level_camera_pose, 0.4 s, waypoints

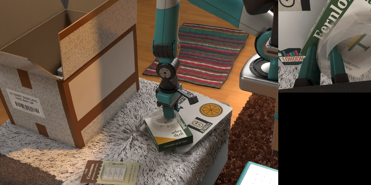R 38 919 1193, 0 100 0, -51 1 -86, 17. Camera 991, -5 57 82, 100 8 0
R509730548500600500449501414017

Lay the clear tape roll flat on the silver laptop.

R510725549500600500449500414000
